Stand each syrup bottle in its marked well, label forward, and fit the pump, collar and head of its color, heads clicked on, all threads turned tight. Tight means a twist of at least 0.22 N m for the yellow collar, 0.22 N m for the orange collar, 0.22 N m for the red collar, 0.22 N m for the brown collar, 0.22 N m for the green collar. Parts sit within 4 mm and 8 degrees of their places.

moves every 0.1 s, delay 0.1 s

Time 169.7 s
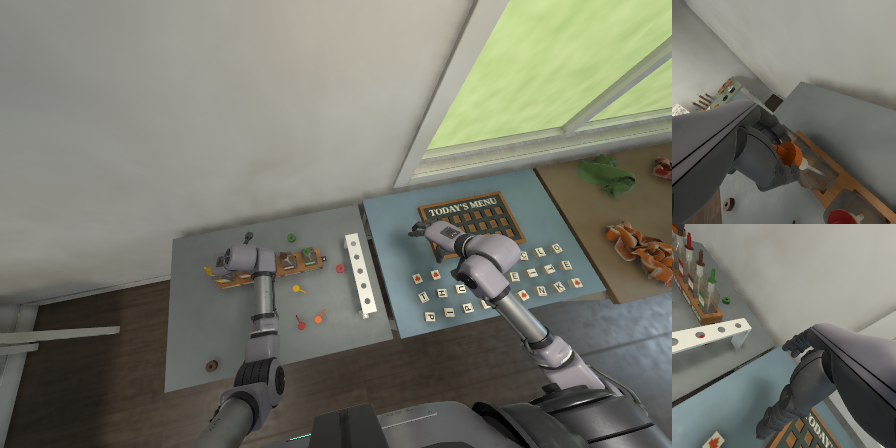C568 R577676299500600500441500581096t515488623i526605624m505606625r484606622l460602603e626628207 L413709292501600498595499469030t516477624i522432625m505432625r488457556l472459550e462653208

L500501500501561500500
L500501499501562501500
L500501499501562501500
L500501499501563500500
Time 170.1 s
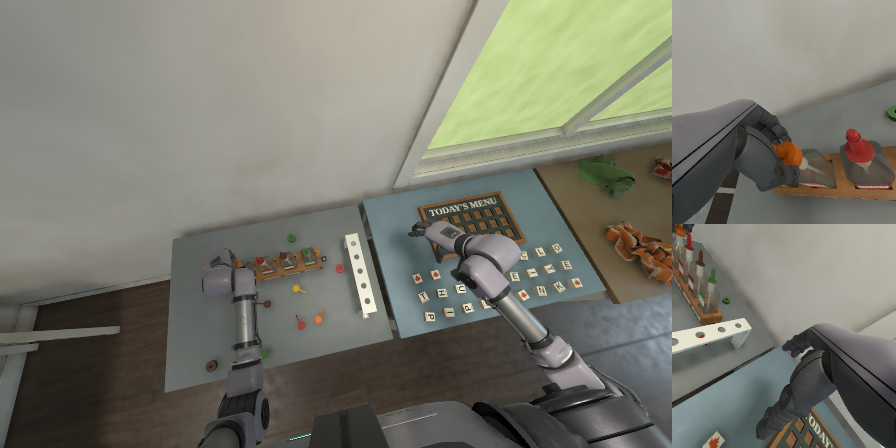C568 R577676299500600500441500581096t515488623i526605624m505606625r484606622l460602603e626628207 L413709292498600498539499408030t516477624i522432625m505432625r488457556l472459550e451654195

L500501499500562500500
L500501499500563500500
L500501499500563499500
L499501499500561499500
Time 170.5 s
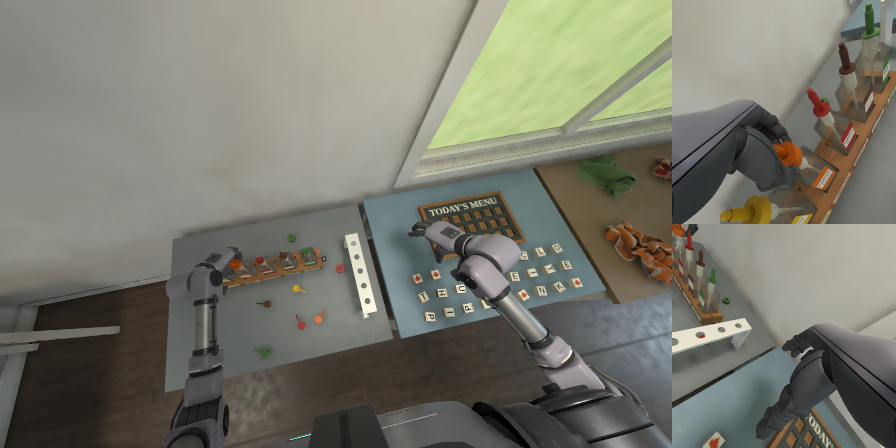C568 R577676299500600500441500581096t515488623i526605624m505606625r484606622l460602603e626628206 L414709292497600499456498410030t516477624i522432625m505432625r488457556l472459550e430650197

L499501499501563499500
L499501500500562499500t500475493
L499501500500562499500
L500501500500562499500
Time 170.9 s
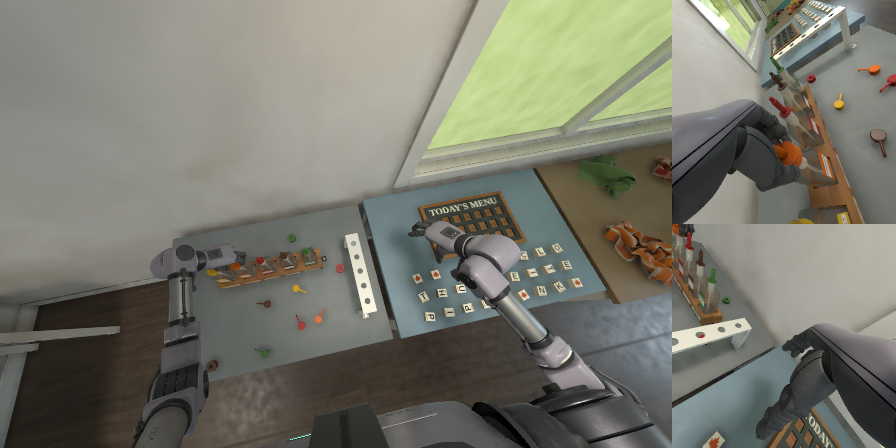C568 R577676299500600500441500581096t515488623i526605624m505606625r484606622l460602603e626628206 L413709292499600502403499475030t515477624i522432625m505432625r488457556l472459550e423644218

L500502499500562500500
L500502500499560500500
L500501500499556500500
L501501500499548501500
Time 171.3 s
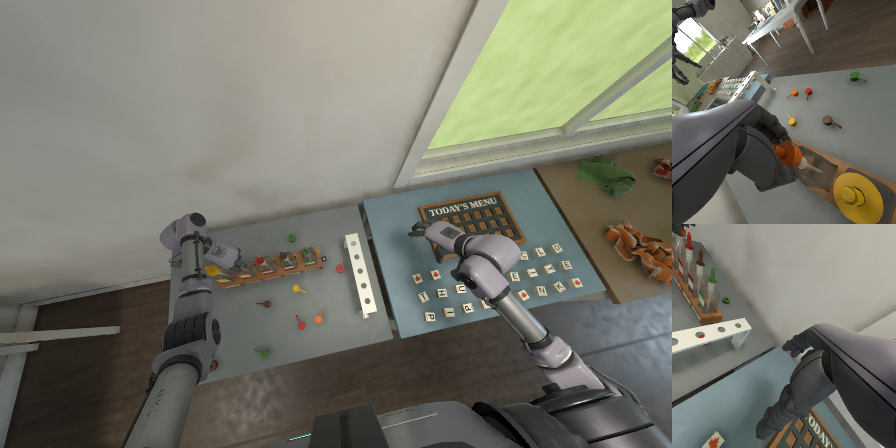C568 R577676299500600500441500581096t515488623i526605624m505606625r484606622l460602603e626628206 L413709292502600502417500556030t515477624i522432625m505432625r488457556l472459550e431636243

L501501499499530501500
hold
hold
hold
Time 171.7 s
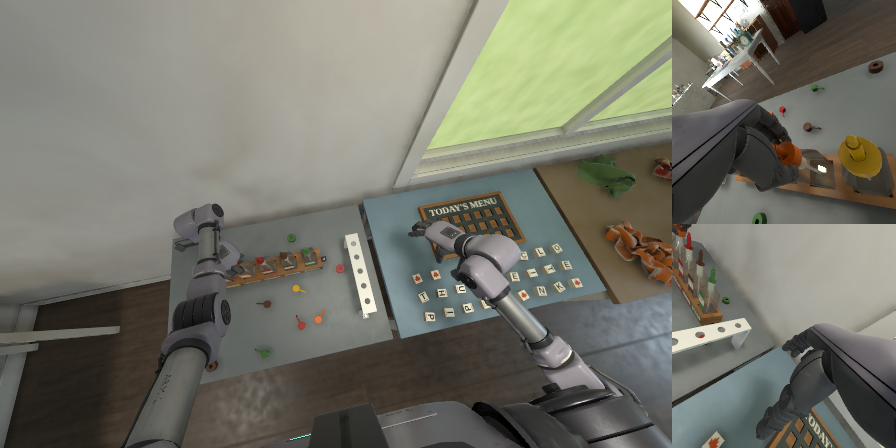C568 R577676299500600500441500581096t515488623i526605624m505606625r484606622l460602603e626628206 L413709292501600501434500575030t514477624i522432625m505432625r488457556l472459550e435633248

Lt502481495i499509498m500510497
L500501500500498500500t500494499i500503499m500503499
L500501500500493500500t500501500i500499500m500499500
L500501500500486500500
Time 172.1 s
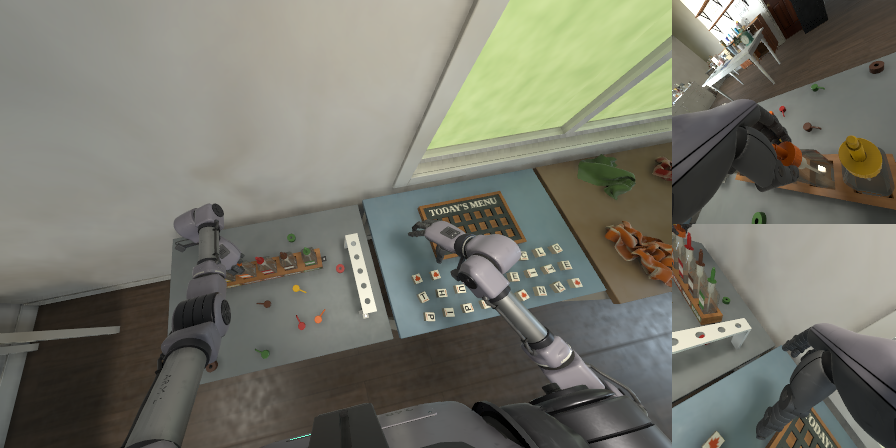C568 R577676299500600500441500581096t515488623i526605624m505606625r484606622l460602603e626628206 L413709292501600501431500572032t514478624i522431625m505431625r488457556l472459550e434633248

L500501500500469501500i500499500
L500500500500452501500t500501500i500499500m500499500
L500500500500443500500t500503500i500497500m500497500
L500500500500440499500t501504500i501495500m500495500r500501503l500501502
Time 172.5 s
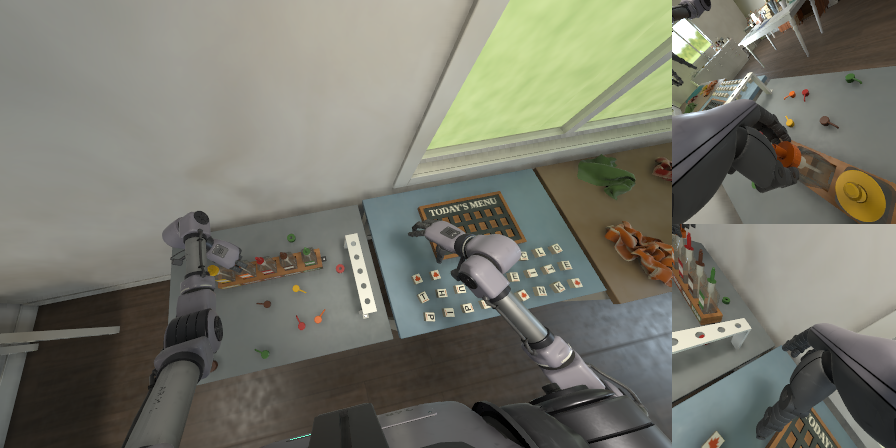C568 R577676299500600500441500581096t515488623i526605624m505606625r484606622l460602603e626628206 L413710292499600501402499522036t514480624i523429625m505428625r488457556l472459550e427640234

L500499500500441499500t501502500r500501505l501502505
L500499499500441499500m500498500r500501505l501502506
L501500499501440499500r500501506l500502506
L501500500501439500500r500501505
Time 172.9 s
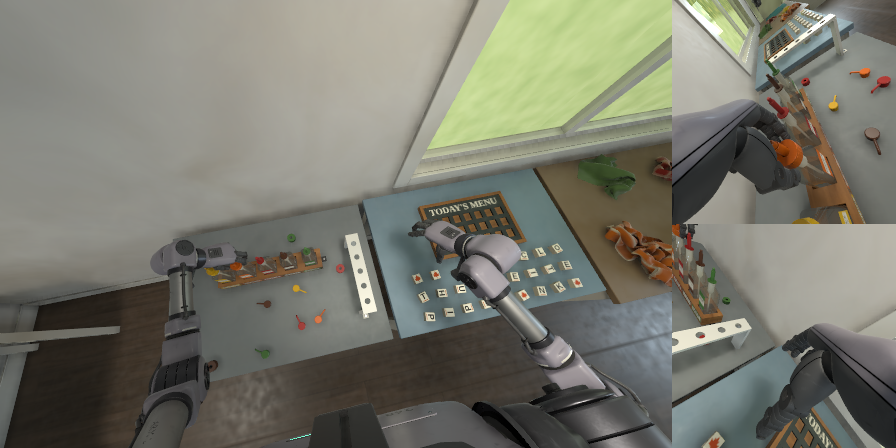C568 R577676299500600500441500581096t515488623i526605624m505606625r484606622l460602603e626628207 L413709292499600499419498442042t515482624i523425625m505425625r488459562l473462557e424646209

L501500500501440500500r500501504l500500503
L500500501502440500500
L500500500502440500500l500500501
L500499500501441501500
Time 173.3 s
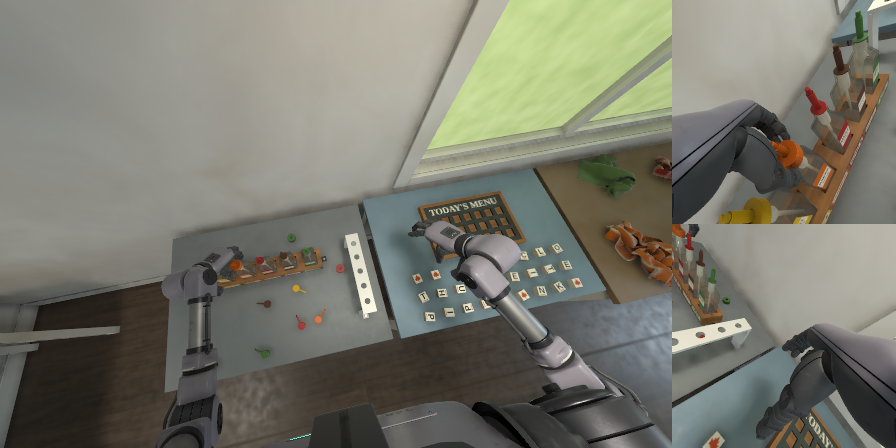C568 R577676299500600500441500581096t515488623i526605624m505606625r484606622l460602603e626628207 L413710292501600499489499401042t515482624i523425625m505425625r489460566l473462560e436652194

L501499501500441501500
L501499501500441502500
L501500501500439502500
L500500501500439502500
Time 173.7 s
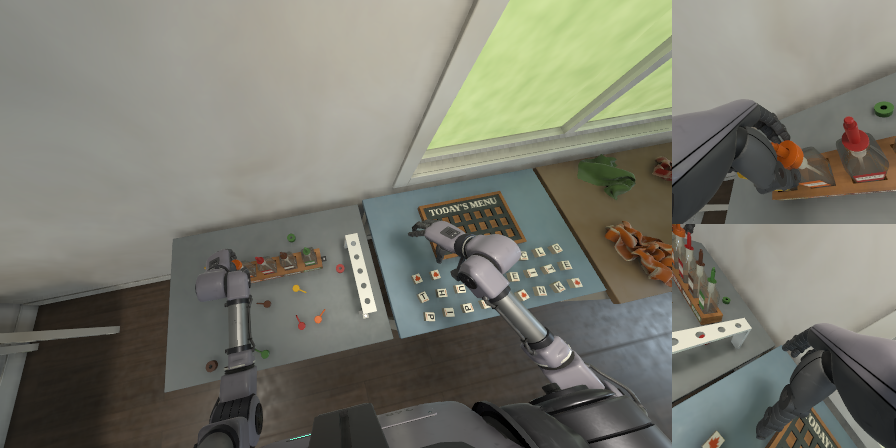C568 R577676299500600500441500581096t515488623i526605624m505606625r484606622l460602603e626628206 L413710292502600499567498426042t515482624i523425625m505425625r489460566l473462560e456654198

L500499501500441502500
L500499501500440501500
L500499500499441501500
L499499500499440501500
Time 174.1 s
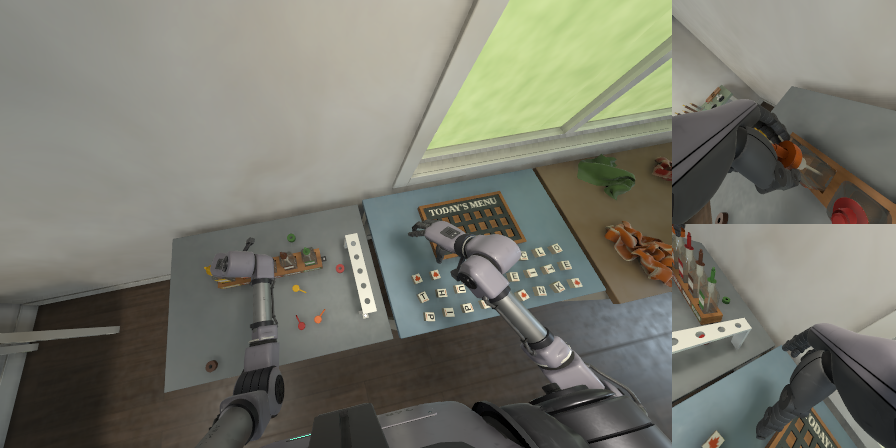C568 R577676299500600500441500581096t515488623i526605624m505606625r484606622l460602603e626628206 L413710292502600501600498500042t515482624i523425625m505425625r489460566l473462560e463652214

L500499501499440501500
L500499501499441501500
L500498500498445500500
L499498499498455500500
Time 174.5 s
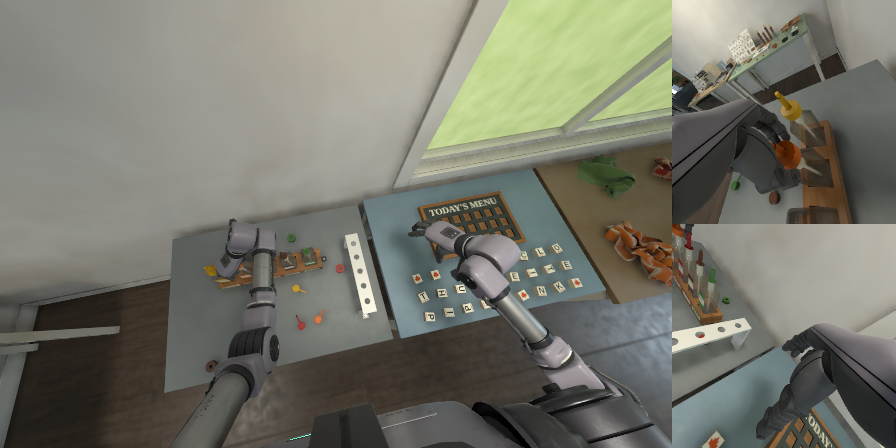C568 R577676299500600500441500581096t515488623i526605624m505606625r484606622l460602603e626628206 L413710292500600501569499573042t515482624i523425625m505425625r489460566l473462560e457645235

L499498499499472500500
L500499500499489500500
hold
hold
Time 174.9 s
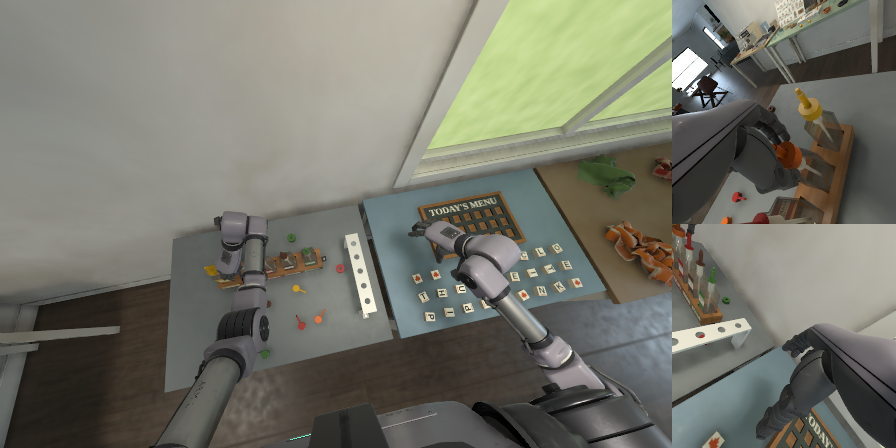C568 R577676299500600500441500581096t515488623i526605624m505606625r484606622l460602603e626628206 L413709292500600500548500587042t515482624i523425625m505425625r489460566l473462560e454641241

L500499500500501500500t500498500i500502500m500502500
L501499500500502500500t500495500i500505500m500505500
L501500500500502500500m500505500
L501500500500503500500t500496500i500505500m500505500
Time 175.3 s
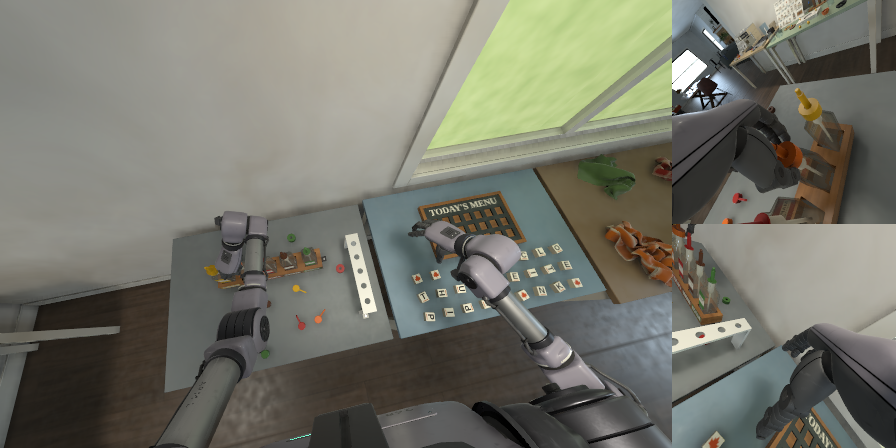C568 R577676299500600500441500581096t515488623i526605624m505606625r484606622l460602603e626628206 L414709292500600500550500587035t515478624i523428625m505429625r489460566l473462560e455642241

L500500500500504500500t500496500i500501500m500505500
L500500500500506500500i500502499m500502499
L500500500500511500500t501486497i500506499m500505498r500500498l500500498
L501501500500519500500t502478494i499511497m500509496r500500497
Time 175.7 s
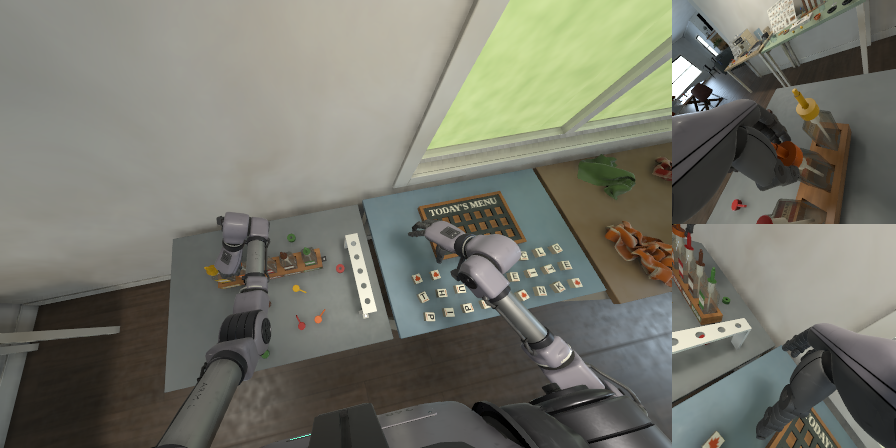C568 R577676299500600500441500581096t515488623i526605624m505606625r484606622l460602603e626628206 L413709292500600500558500581032t515477625i523429625m505431625r489460565l473462559e456643239

L501501500500535500500t501483495i499509498m500508497l500500497
L501501500500551500500t501481495i499511498m500510497r500500497
L500501499500559500500t501479494i499512497m500511496r500500497l500500498
L500501500500561500500t501477493i499514497m500512496l500500498
